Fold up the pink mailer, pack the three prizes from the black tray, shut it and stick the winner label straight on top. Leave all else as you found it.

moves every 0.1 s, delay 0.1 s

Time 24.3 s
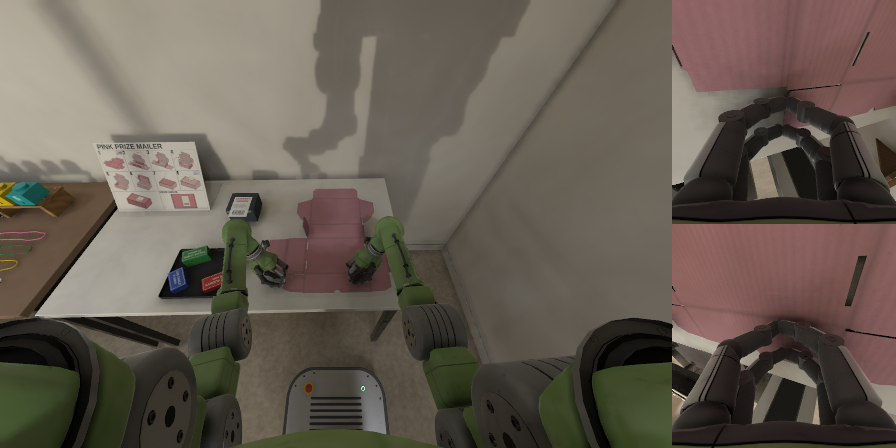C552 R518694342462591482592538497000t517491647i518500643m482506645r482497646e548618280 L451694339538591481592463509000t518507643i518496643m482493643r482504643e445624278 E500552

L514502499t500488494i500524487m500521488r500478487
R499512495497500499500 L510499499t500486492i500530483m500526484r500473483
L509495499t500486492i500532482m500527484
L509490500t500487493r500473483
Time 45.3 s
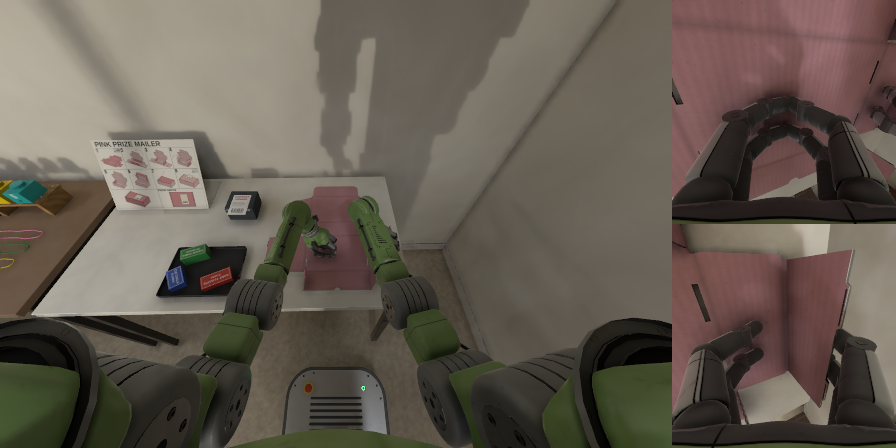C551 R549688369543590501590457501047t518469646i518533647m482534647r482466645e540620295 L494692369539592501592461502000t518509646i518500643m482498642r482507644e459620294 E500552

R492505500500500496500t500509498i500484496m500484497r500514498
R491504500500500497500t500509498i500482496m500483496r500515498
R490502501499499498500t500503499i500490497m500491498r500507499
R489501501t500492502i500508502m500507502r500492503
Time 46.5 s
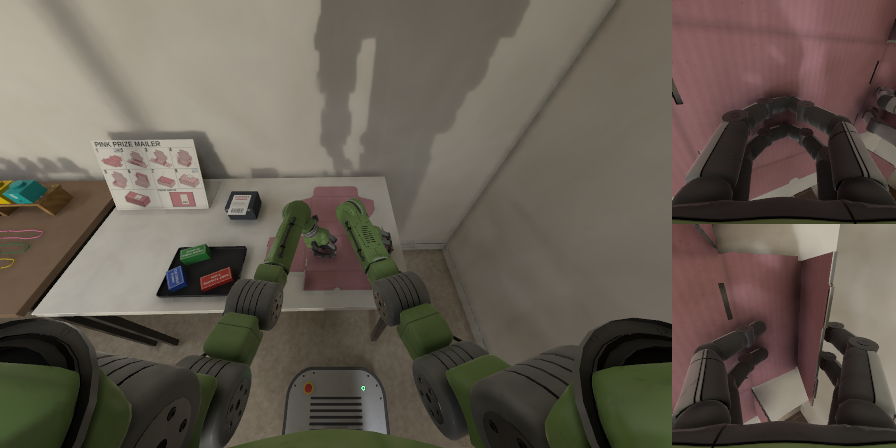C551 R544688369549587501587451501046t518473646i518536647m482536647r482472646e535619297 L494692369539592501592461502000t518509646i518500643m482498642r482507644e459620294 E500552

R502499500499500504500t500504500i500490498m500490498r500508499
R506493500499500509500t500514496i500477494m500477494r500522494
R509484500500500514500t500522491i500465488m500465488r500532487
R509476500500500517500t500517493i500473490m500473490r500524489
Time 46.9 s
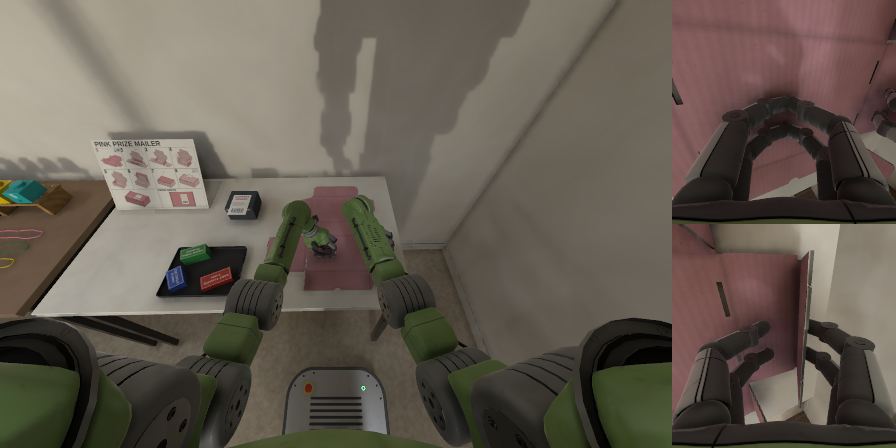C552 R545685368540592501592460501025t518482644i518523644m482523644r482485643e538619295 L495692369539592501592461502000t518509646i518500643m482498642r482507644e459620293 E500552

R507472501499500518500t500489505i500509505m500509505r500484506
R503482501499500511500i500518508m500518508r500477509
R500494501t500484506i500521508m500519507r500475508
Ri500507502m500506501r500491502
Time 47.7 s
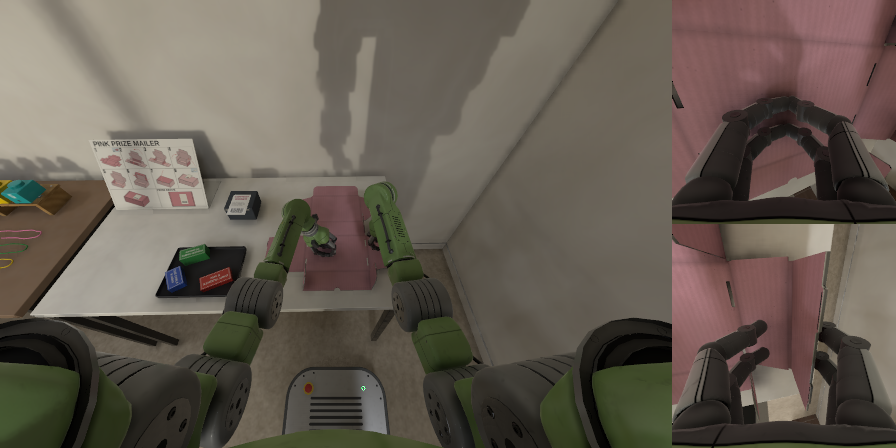C552 R547677368521598500598479501036t518474647i518527647m482527647r482474647e544616291 L494691368539592501592461502000t518508646i518499643m482497643r482506646e459620293 E500552

Lm500526484
Li500525484r500467479
R501493499500500503500 L499510493500500501500t500482490i500519489m500520489r500473484
R502486499500500508500 L498519488500500502500t500489494i500509495m500511495r500483491
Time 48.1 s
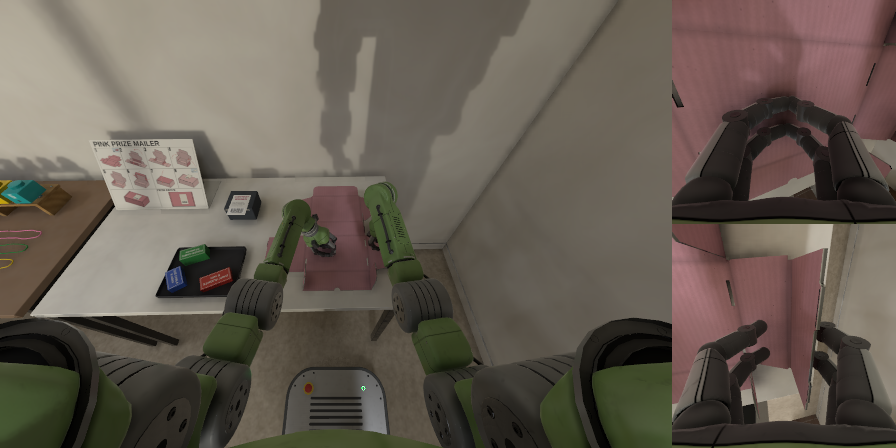C552 R547676367521598500598479502036t518474647i518526647m482526647r482474647e544616291 L495691369539592501592461502000t518508646i518499643m482497643r482506646e459620292 E500552

R501476498500500514500 L498521486t500497498i500499500m500501500r500493497
R498468499499500519500 Lt500499499i500496502m500496502r500496499
R495465501499500521500 Lt500499499m500495502
R493467501499500520500 Li500496502r500495500
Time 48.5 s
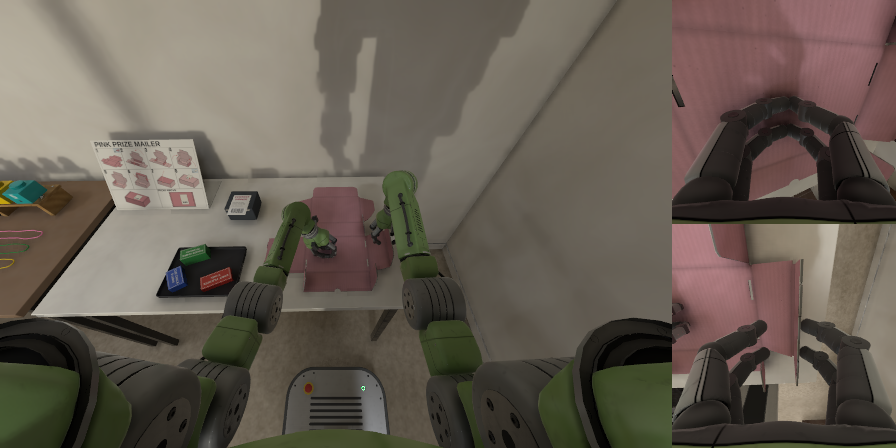C552 R545665368498600501600502501036t518474647i518526647m482526647r482474647e548612291 L494692368539592502592461502000t518511647i518499643m482498642r482509645e458621292 E500552

R491474501499500516500 Lm500494503
R489482501499500512500 Lm500494503r500496500
R492490500500500507500
hold
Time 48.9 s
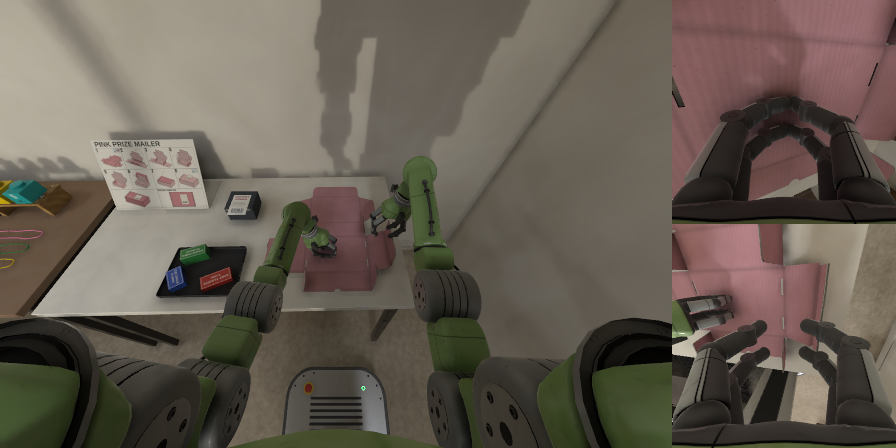C552 R541655368477597500597523501036t518474647i518526647m482526647r482474647e552605292 L494692368539592502592461502000t518511646i518499642m482498642r482509645e458621292 E500552

Lm500493503r500496500
hold
Lr500497500
Lm500492503
hold
Lt500494497i500499501m500497502r500492499
R491507500499500501500 L499509491t500485492i500511494m500509496r500479491
R476519500499500503500 L499493491t500477488i500522487m500520489r500468483
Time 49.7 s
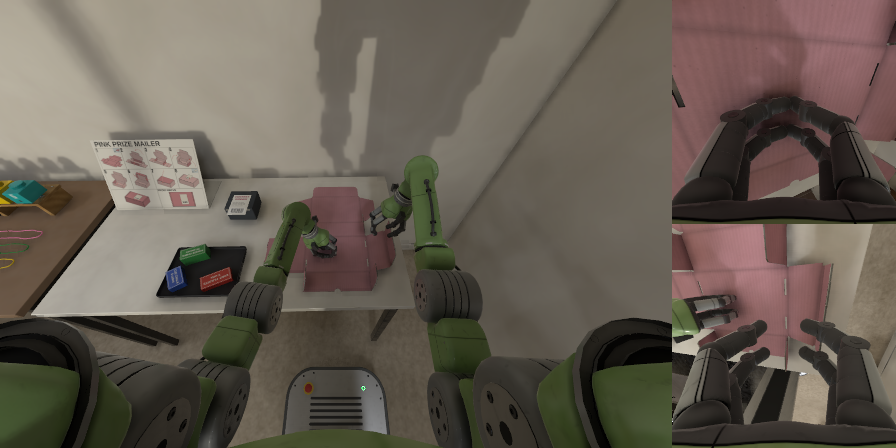C552 R541654368476597500597524501036t518474647i518526647m482526647r482474647e552605292 L494692368539592502592461502000t518511646i518499642m482498640r482510644e459621292 E500552

R464528499500500504500 L489476493t500477487i500523485m500522487r500467481
R459531497501500505500e489519498 L473463498t500478488i500524486m500523487r500469482
R472520496e493513499 L476475497m500524486
Re497505501 L490491497m500525486r500469481
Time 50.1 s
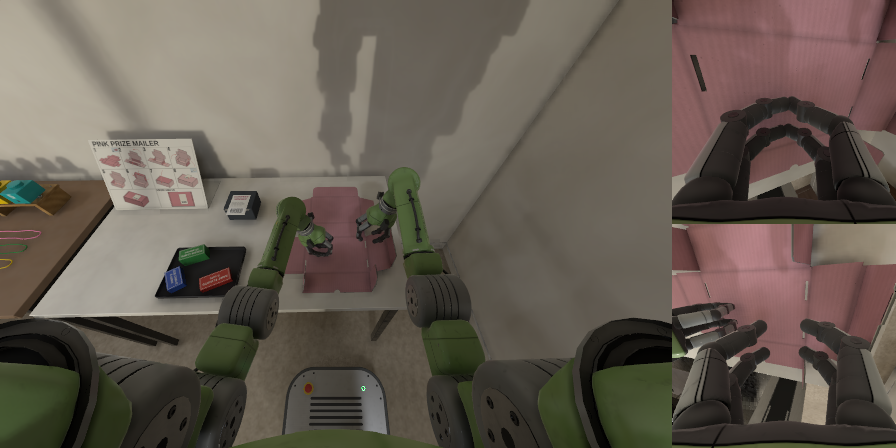C552 R527665366471596499596529501036t518474647i518526647m482526647r482474647e548610289 L489683365538593501593462502000t518508645i518499642m482496642r482506645e456619287 E500552

Li500524485
Lt501479488i500522486m500524486r500470481
Lt501486493i500514493m500515493r500479488
R500500499500500500500 Lt500493496i500504498m500506497r500489494
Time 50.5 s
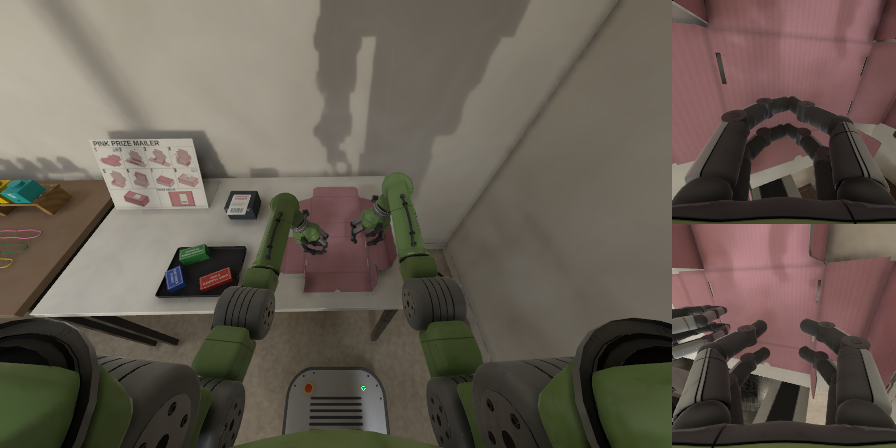C552 R525666367470595500595530501036t518474647i518526647m482526647r482474647e548611290 L486681365538593501593462502000t518509646i518500642m482496642r482505646e456618287 E500552

Lt500500499i500495503m500497502r500498499
R498499498 L498497499i500495502m500497501r500499499
R495502498501500501500 L495493500
R487509497501500502500 L485489501t500498499i500499500m500501499r500497498
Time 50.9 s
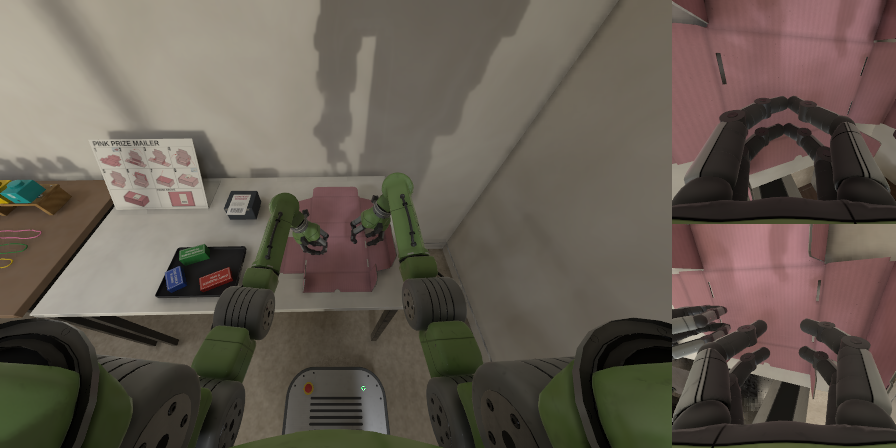C552 R525666367470595500595530501036t518474647i518526647m482526647r482474647e548611290 L486681365538593501593462502000t518510645i518496644m482493644r482506646e456618287 E500552

R472521497500500503500 L465487500t500490496i500513493m500514493r500485492
R462533498500499504500 L446488498t500482490i500524484m500525485r500474483
R464542498500499504500 L438493498t500482490i500525484m500525484r500473482
R474545498500500504500 L437499498t500489494i500515491m500516491r500483490
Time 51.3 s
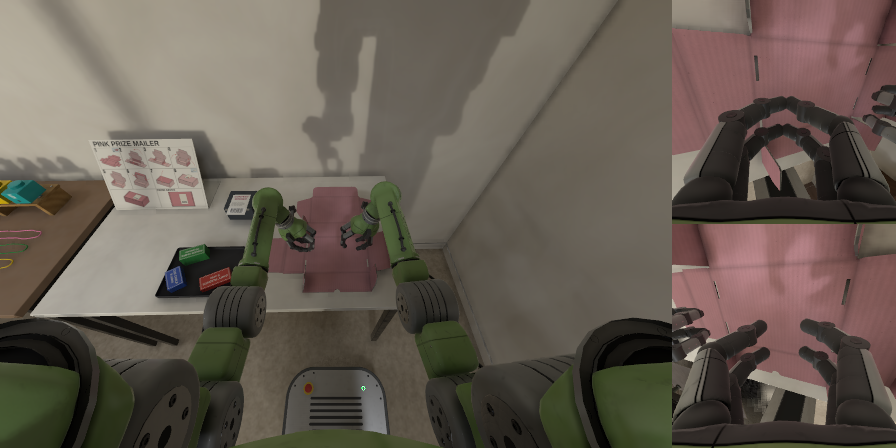C552 R514675366466594499594534502036t518474647i518526647m482526647r482474647e545614290 L472676365538593502593462502000t518507644i518497643m482494643r482504644e450616287 E500552

R487540499 L439506498t500497498i500505497m500506497r500493496
R497530500e499506502 L442511498t500503501i500496502m500496502r500502501e477502510
R501518498e500502502 L447515498t500503501e478504511
Rm500507503 L454518499m500497501
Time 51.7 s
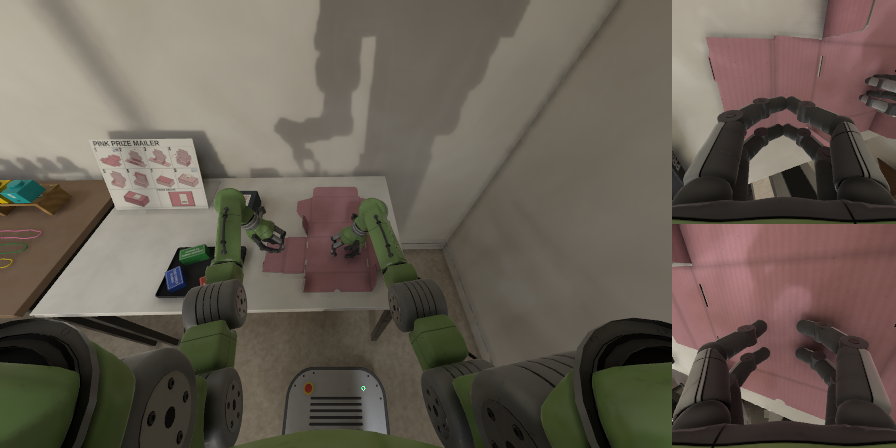C552 R507689367463593500593537502030t518474647i518520644m482520644r482474647e543618292 L445678365538592501592462502000t518508644i518496643m482493643r482505644e441615290 E500552

Ri500510504m500510504 L464517501t500495498i500507497m500507496r500493496
Ri500512505m500512505 L475513501t500485493i500520489m500520489r500480488
Ri500514505m500514506 L487507500t500480488i500527482m500527482r500473481
Ri500515505m500516506 Lt500486492i500520487m500521488r500480487
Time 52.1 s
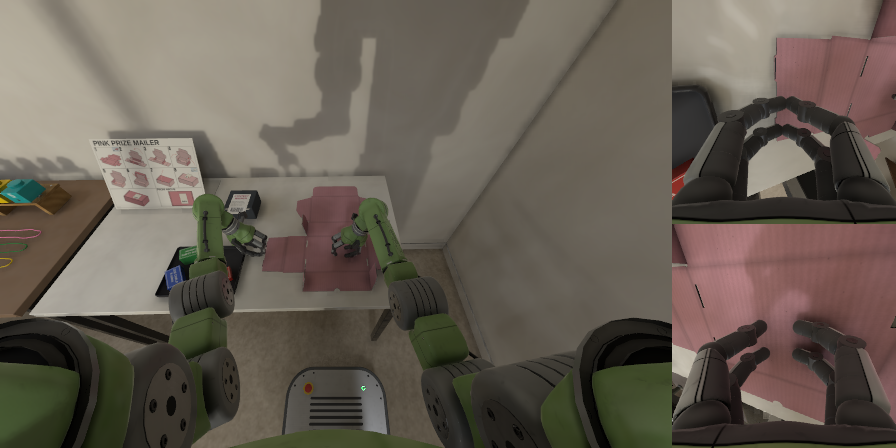C552 R507689368463593500593537502027t518474647i518518643m482517643r482474647e543617293 L429684365538592501592462502000t518508644i518496643m482493643r482504643e433615294 E500552

Ri500517505m500517506 Lt500493497i500511495m500511495r500489495
Ri500518505m500519506 Lt500501500i500501500m500501500r500499500
Ri500519505m500520506 Lt500504501i500496502m500496502r500503502
Ri500520505m500521506 Lr500503501
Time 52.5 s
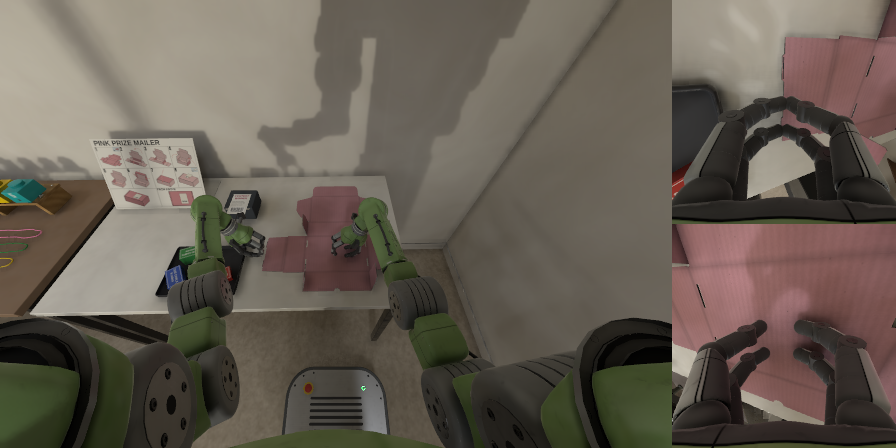C552 R507689368463593500593537502029t518474647i518519644m482519644r482474647e543617293 L428684365538593501593462502000t518508644i518496644m482493643r482504644e433615294 E500552

Ri500521505m500522506 L500500500t500501500i500499500m500499500r500501500
Ri500522505m500523506 L500499500t500490495i500513493m500514493r500486492
Ri500523505m500524505 Lt500481490i500525484m500526485r500474484
Ri500523505m500525505 Lt500481490i500525484m500526484r500474483
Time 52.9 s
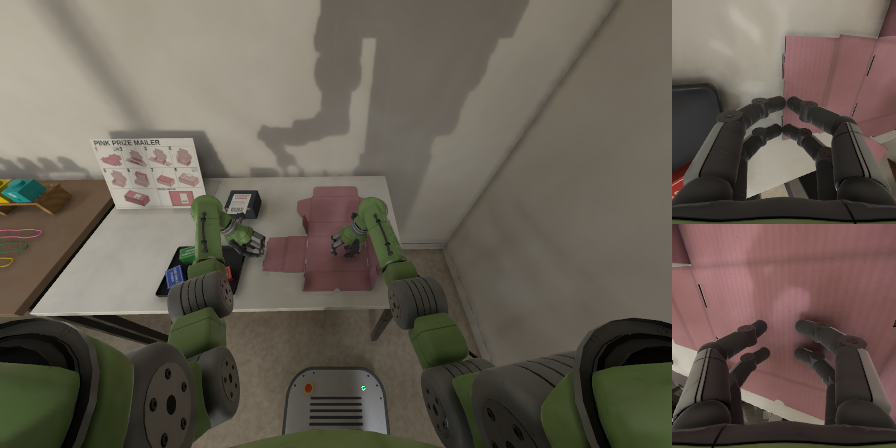C551 R507688368463593500593537502030t518474647i518521645m482520645r482474647e543617294 L428684365538593501593462502000t518509644i518496643m482492643r482505643e433615294 E500552

Ri500524504m500526505 Lt500489495i500515492m500516492r500484491
Ri500525504m500526505 Lt500497499i500505498m500506498r500494498
Rm500527504 Lt500503501i500496502m500497502r500503502
Ri500526504m500528504 Lt500503501
Rm500528504 Lm500498501
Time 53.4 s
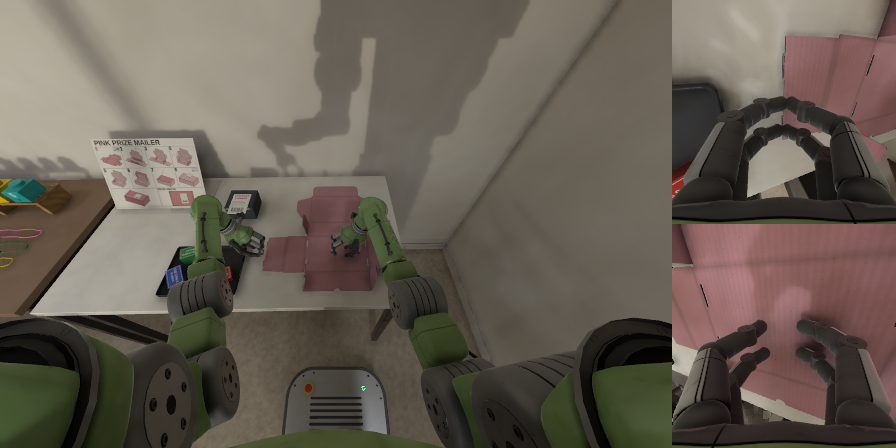C551 R507688368463593500593537502032t518474647i518522646m482522646r482474647e543617294 L428684365538593501593462502000t518508644i518496644m482492644r482505644e433615294 E500552

Ri500526504m500529504 Lt500495498i500507497m500508497r500492496
Ri500527503 Lt500485493i500520489m500521489r500479488
Rm500530504 L502508503499501500500t500480489i500527482m500528482r500472481
Ri500528503 L503520505t500488494i500518490m500519489r500481489
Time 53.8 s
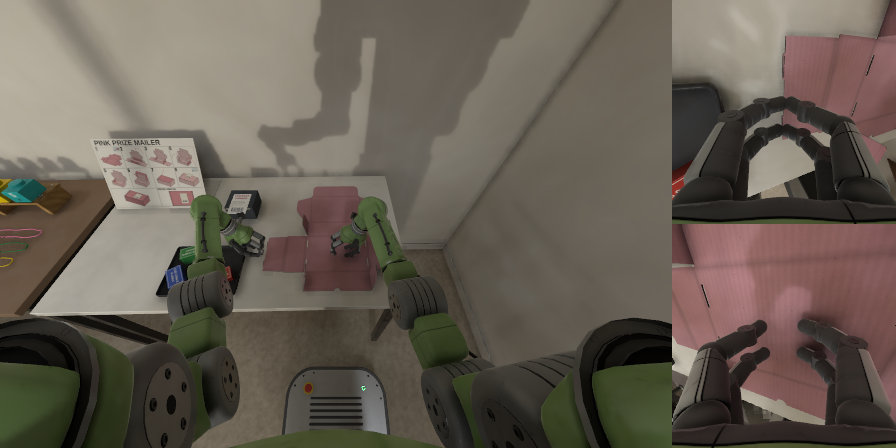C551 R507688368463593501593537502033t518474647i518523646m482523646r482474647e543617294 L428684365538593501593462502000t518507644i518496643m482493643r482504643e433615294 E500552

Rm500530503 L505524505499501500500t500495498i500508497m500509496r500491496
Rm500531503 L507517504t500503501i500498502m500498501r500501501
Ri500528503 L512508502t500503501i500497502m500497501r500503501
Rm500531503 L520506500i500497501
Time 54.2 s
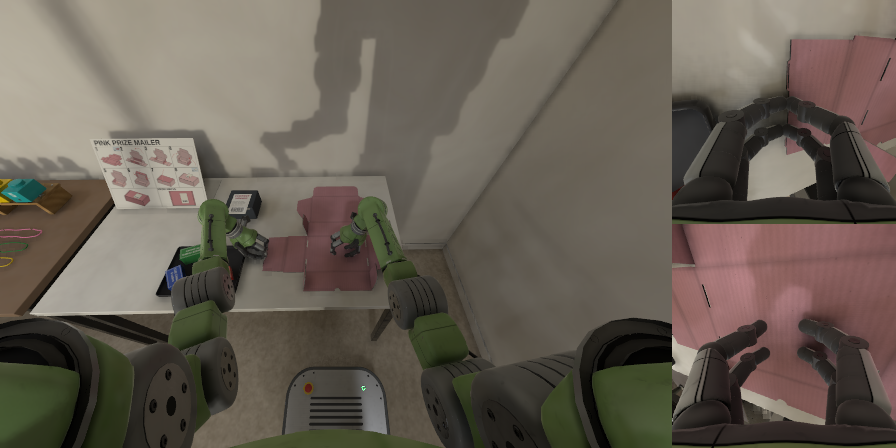C551 R506688368463593501593537502034t518474647i518524646m482524646r482474647e543617294 L430691367538593500593462501000t518509645i518496644m482493643r482505644e433616297 E500552

Ri500528503 L520506500t500497498i500503498m500503499r500498498
Ri500527502 L514506500t500488494i500518491m500515492r500484491
L509504499t500484492i500525487m500520488r500479487
Ri500522502m500525503 L507498499t500487494i500525487m500520488
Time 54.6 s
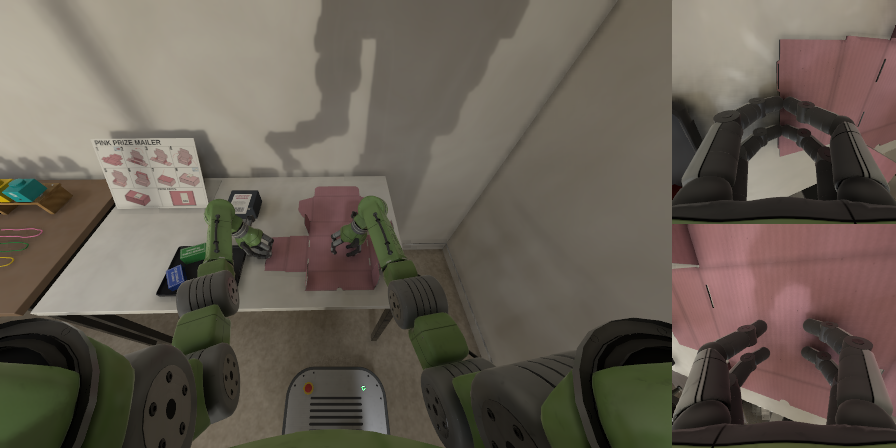C551 R507687369464593501593536502039t518474647i518530647m482529647r482474647e543617294 L434691367537593501593463501000t518504642i518492644m482492643r482503642e436617296 E500552

Ri500521502m500524503 L508493500t500496499i500518493m500512494r500490495
Ri500520502 L510489500t500503502i500508498m500502499r500500501
Rm500523503 L513485500t500507503i500503501m500497502r500505503
Ri500519502m500522503 L516482500i500505499r500505502
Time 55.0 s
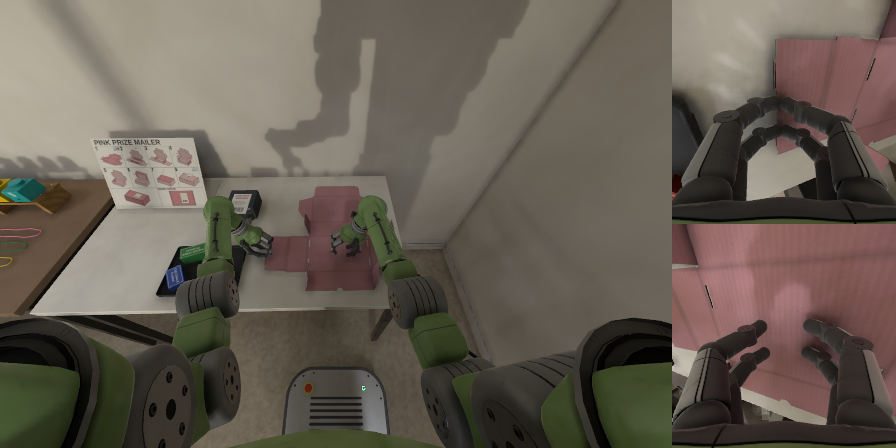C551 R507687369464593501593536502039t518474647i518529647m482529647r482474647e544616294 L436686367537593501593463501000t518504643i518487647m482491643r482504643e437616295 E500552

Ri500518502m500522503 L519481500t500501500i500514495m500501499r500500499
Ri500518503m500521504 L523482501t500498500m500504499r500497499
Ri500517503 L529486501t500497500i500522493m500505499r500495499
Ri500516503m500520504 L534492500t500498500i500524493
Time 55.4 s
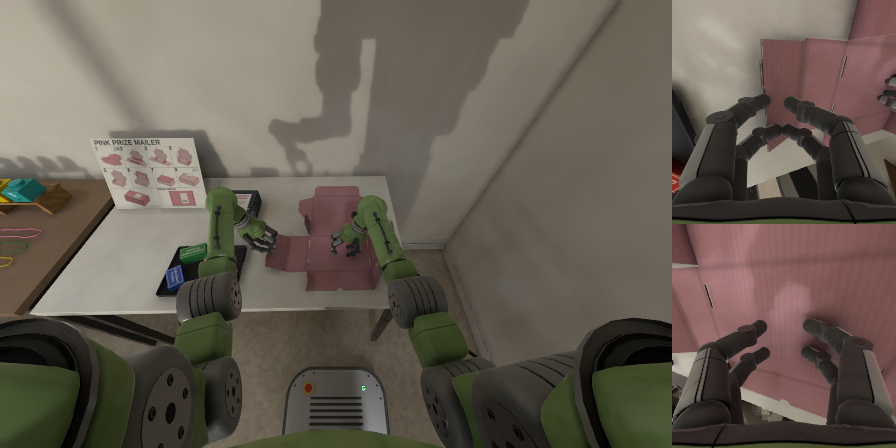C551 R508687369464593501593536502039t518474647i518529647m482529647r482474647e544616294 L442677367536593501593464502015t518507644i518475650m482491644r482505644e440613293 E500552

Ri500515503m500519504 L538499500t500498500
Ri500512502m500517503 L540508500i500529492m500504498r500496498
Ri500511502m500515503 L536517499t500497500i500521495m500506498r500494498
Ri500511502m500515503 L523519499t500498499i500503501m500498502r500496498
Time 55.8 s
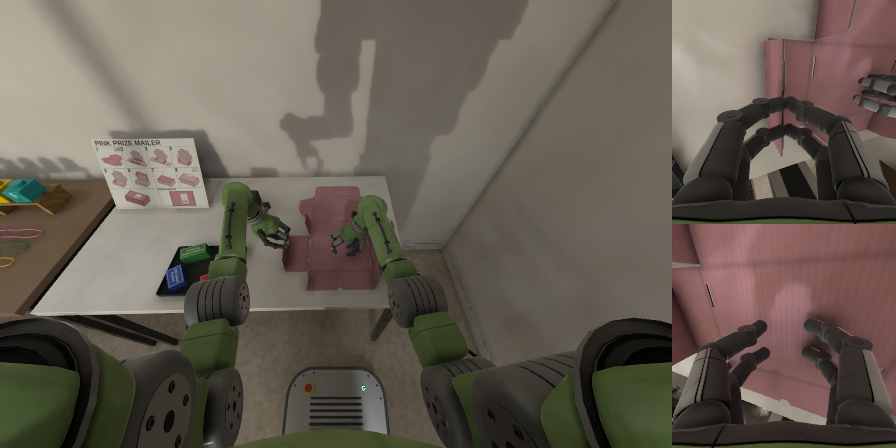C551 R507687370464593501593536503039t518474647i518530648m482529647r482474647e543616295 L454673368536593502593464501000t518508646i518498642m482496641r482507645e444612292 E500552

Ri500512502 L512516499t500497498i500497502m500496502r500498499
Ri500513502m500517503 L503511499t500493497i500499502m500502500r500493498
Ri500513502 Lr500492497
Ri500512502 Li500499502m500504499r500491497
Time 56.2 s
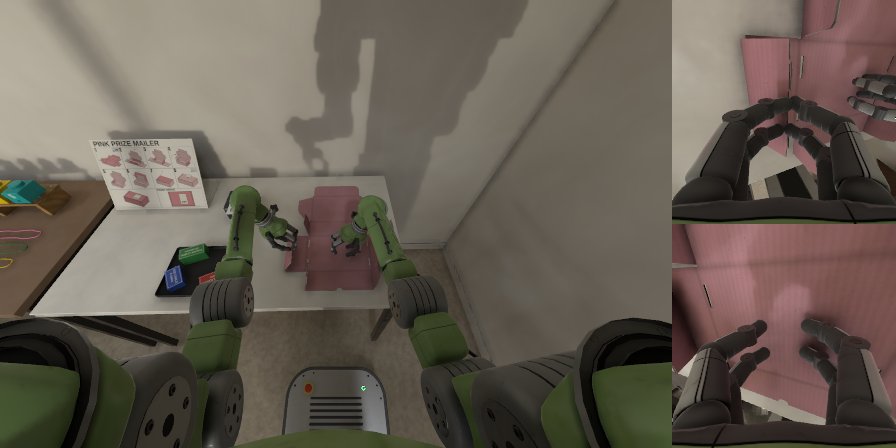C551 R507687369464593501593536502037t518474647i518527647m482527647r482474647e542616294 L459676368538593501593462500000t518512647i518502641m482494644r482508646e445613292 E500552

Rm500517504 Lm500504499r500490497
L499502499t500493498i500496503m500501500r500493498
Ri500511503m500516504 L502490500t500501499i500487504m500492502r500503500
Ri500510503 L495484500t500511499i500477504m500482502r500515500
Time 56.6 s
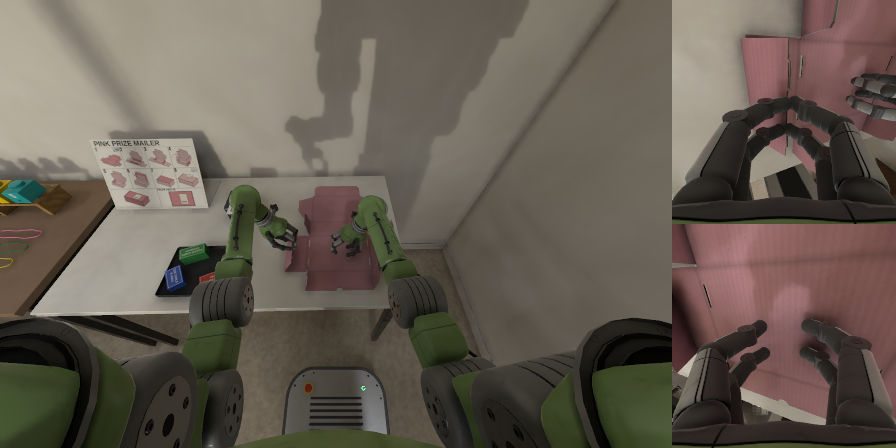C551 R507687369464593501593536502037t518474647i518527647m482527647r482474647e542616294 L459675367538593501593462501000t518511647i518499643m482494644r482507646e445613291 E500552

L479483501t500515500i500477503m500481502r500520501
L466492501i500482502m500484501
Ri500509503m500515504 L460503501i500490500m500490500r500508500
L464515501i500497500m500497500
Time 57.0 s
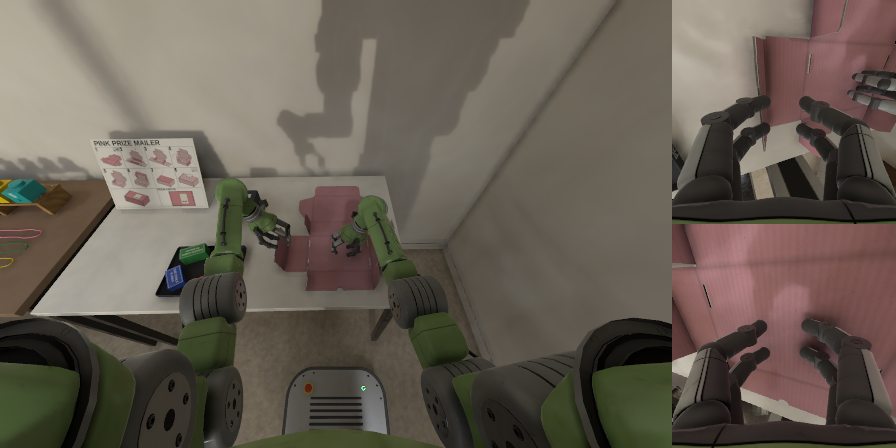C551 R507687369465594501594535502037t518474647i518527647m482527647r482474647e542616294 L449669367538593500593462501033t518525647i518476647m482474647r482525647e443609292 E500552

Ri500508502 L473529501m500502500
L490536501i500501500
Rm500514504 L509536501
Ri500507502 L525529502r500499500
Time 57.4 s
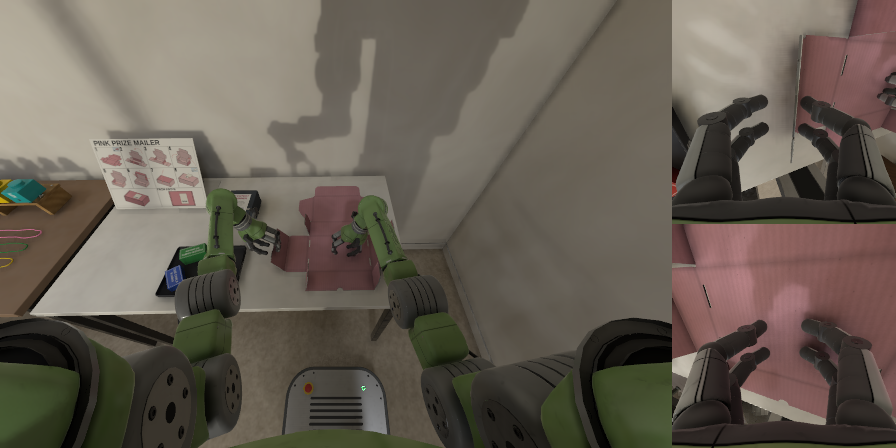C551 R508687369465594501594535502037t518474647i518527647m482527646r482474647e543616294 L441681366538592499592462501036t518526647i518474647m482474647r482526646e438612294 E500552

L533520501
L534511501
Ri500507503 L531504501
Ri500506503 L522500500
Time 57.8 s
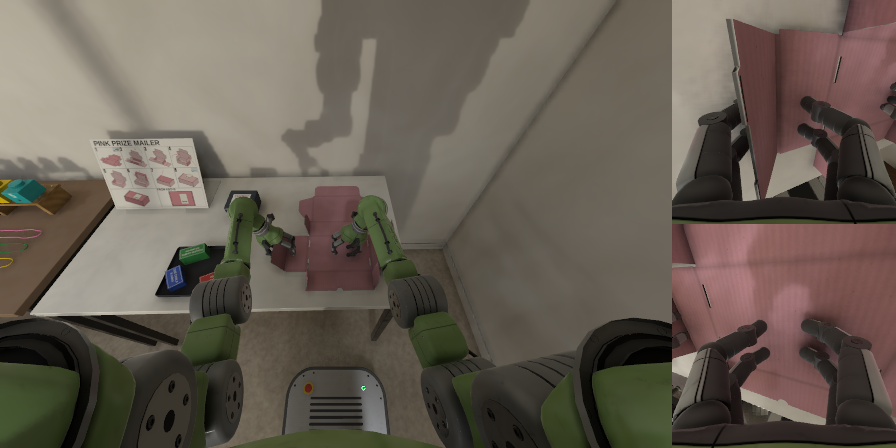C551 R507688369465594500594535502037t518474647i518527647m482526646r482474647e542616294 L454688367537593500593463501035t518526647i518475646m482475646r482525646e443616293 E500552

Rm500514505 L514498500
Rm500513504 L510495501i500507499m500506499
Ri500505502 L509490501i500511499m500510499
Ri500504502m500512504 L511484501i500514498m500513498
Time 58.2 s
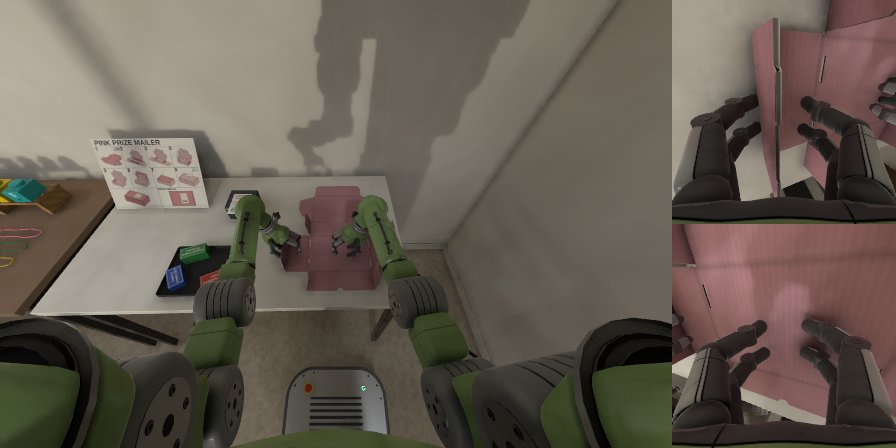C551 R508687369465594500594535502037t518474647i518528647m482527647r482474647e543616294 L459685367537593500593463501045t518526647i518465648m482465648r482525646e446616292 E500552

L514481501i500516498m500515498
L518480501i500518497m500517497
Ri500503502 L522482501i500519497m500519497
Rm500511504 L526485501499500498500i500520497m500519497
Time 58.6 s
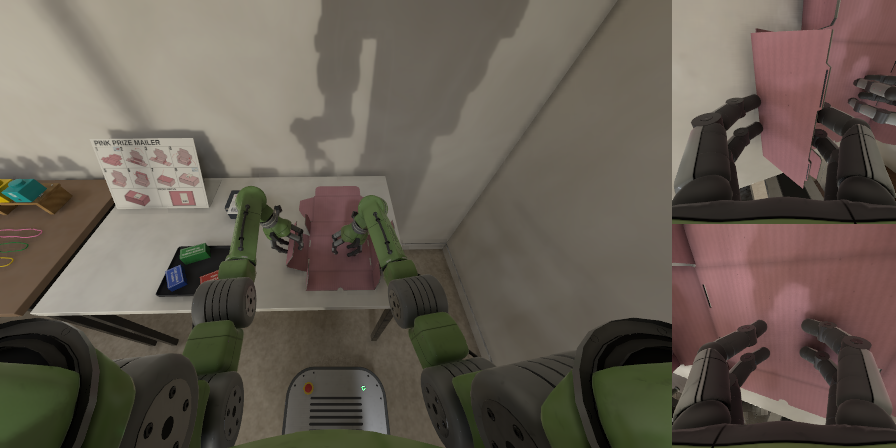C551 R508687369465594501594535502037t518474647i518528647m482527647r482474647e543616294 L463676367536593501593464501042t518526647i518468647m482468647r482525646e448612291 E500552

Ri500502502 L529489501i500516497m500516497
L528494501i500511498
L524496501i500504500m500504500
Rm500513504 L510490500i500501501m500500501
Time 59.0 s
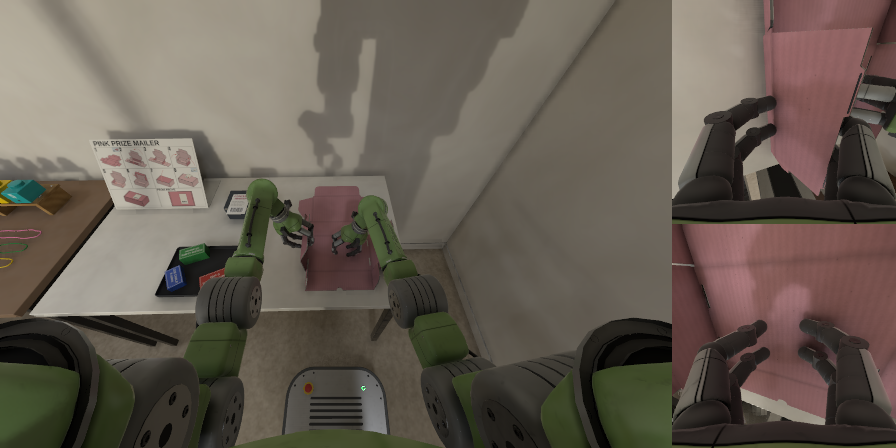C551 R507688369465594500594535502035t518474647i518525647m482524647r482474647e542616294 L473670367536593500593464501026t518526647i518484644m482484644r482526646e450609291 E500552

L490479500500500500500t500499500i500499501m500498501
Ri500505502m500514504 L476471498500500501500i500497501m500496501
Rm500515504 L472470496499500503500i500496501m500493502
L480474490501500507500i500494501m500492501
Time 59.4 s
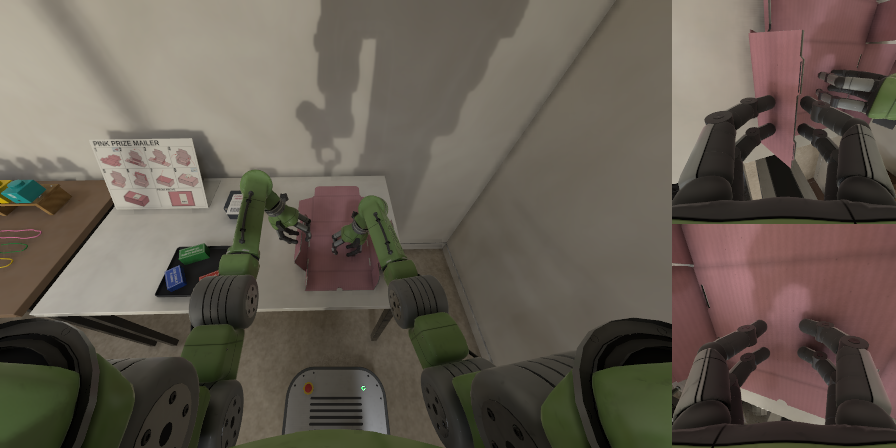C551 R508688369465594500594535502035t518474647i518525647m482524647r482474647e542616294 L468660366535594501594465501027t518525647i518482646m482482645r482525646e450606290 E500552

Ri500505502 L494481481505500511500i500494501
L510489474507499514500m500497500
Rm500515504 L522496471509499515500i500497500
L525505472509499514500
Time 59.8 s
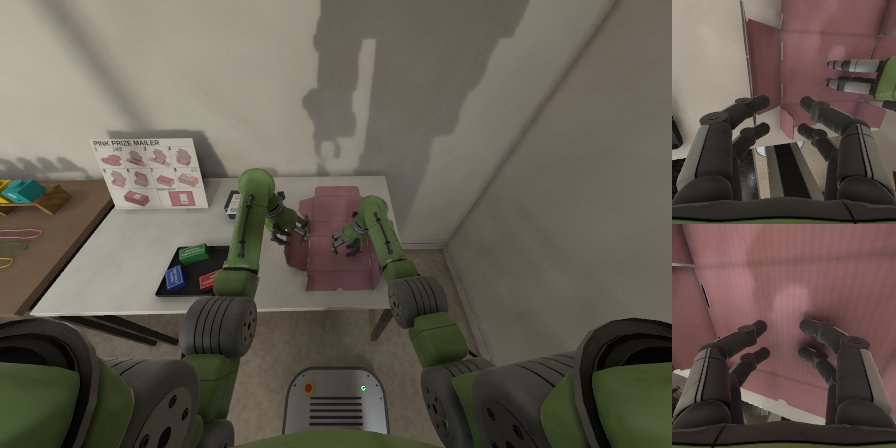C551 R508688369465594500594535502035t518474647i518525647m482525647r482474647e542616294 L468653357518598509598481500033t518525647i518476647m482475646r482525646e452604279 E500552

L520516475506499511500
L513523481504499508500
L508524486502499505500
Rm500516504 L505521490501500503500
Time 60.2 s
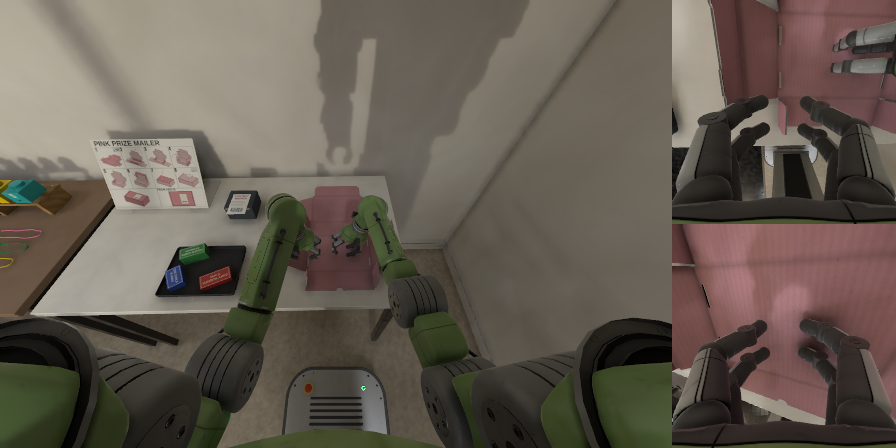C551 R507688369465593500593535502035t518474647i518526647m482525647r482474647e542616294 L475659347503598519600497501034t518525647i518475646m482475646r482525646e455612263 E500552

Ri500505501m500516503 L503518492501500502500
L502513495
L501508498
L500502501500500500500
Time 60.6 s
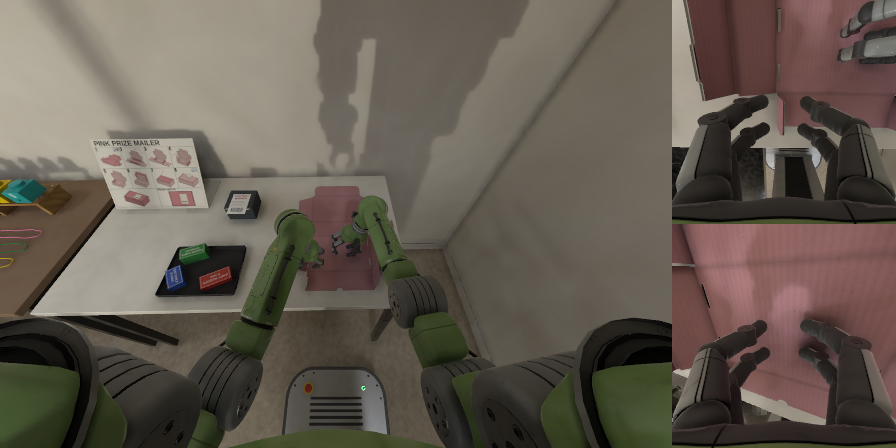C551 R507688369465593500593535502036t518474647i518526646m482526646r482474647e542616294 L477666344500598520600500501034t518525647i518475646m482475646r482525646e455615258 E500552

hold
Ri500504503m500515505
hold
hold
Ri500504503 L498502502
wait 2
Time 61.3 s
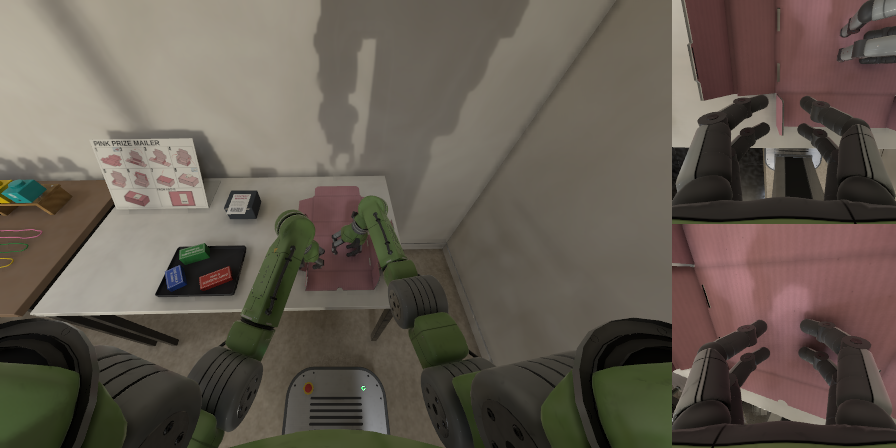C551 R507688369465593501593535502036t518474647i518526646m482525646r482474647e542617294 L477666344500598521600500501034t518525647i518475646m482475646r482525646e455615258 E500552

hold
Rm500516505 L498506502
L498512502
Ri500504502 L498514501
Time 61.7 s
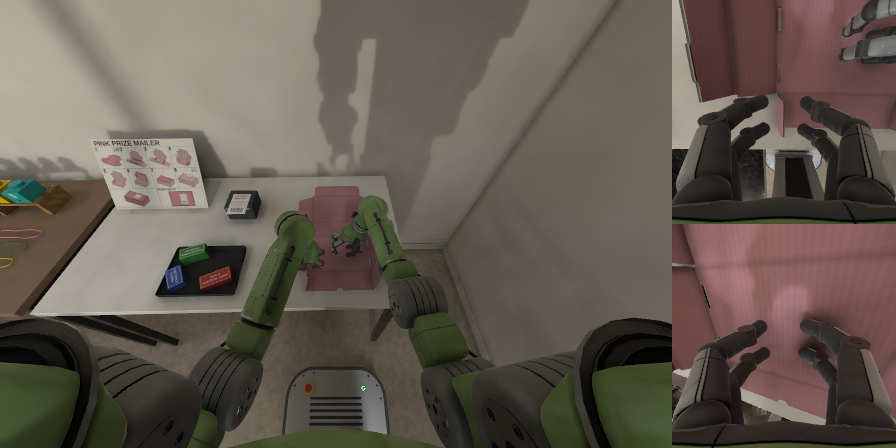C551 R507688369465593501593535502035t518474647i518526647m482525646r482474647e542617294 L477667344500598521600500501034t518525647i518475646m482475646r482525646e455615258 E500552

L498514501
L499514501
L499514502
Rm500517504 L499513502
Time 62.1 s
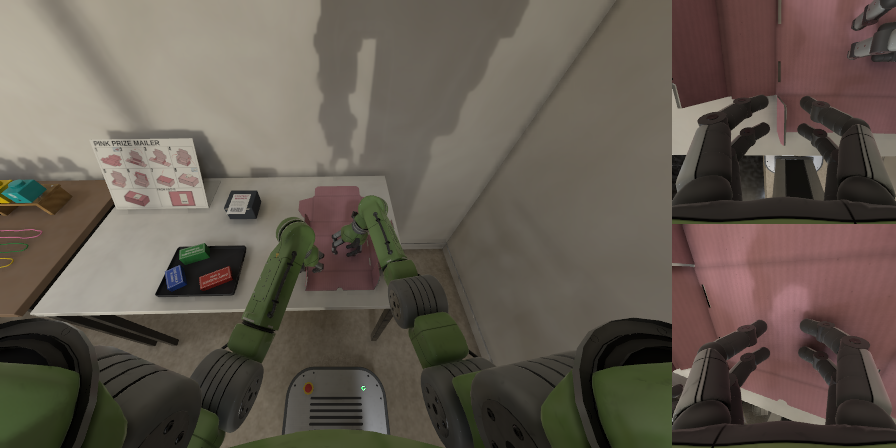C551 R507688369465594501594535502035t518474647i518526647m482525647r482474647e542616294 L477673344500598521600500501034t518525647i518475646m482475646r482525646e454617258 E500552

L498513501
L499509501
Ri500503502 L499504501
hold
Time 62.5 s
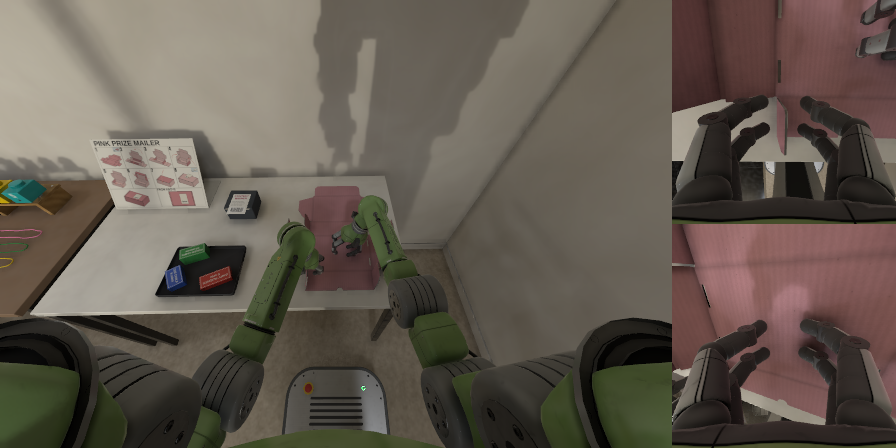C551 R507688369465594501594535502036t518474647i518526647m482525646r482474647e542616294 L476677344500598521600500501034t518525647i518475646m482475646r482525646e454619258 E500552

hold
Lt500518500i500502500m500506501r500494501
Lt500521501m500513496r500487496
Lt500521500i500502500m500513496r500487496
Lt500517499m500513495r500487495
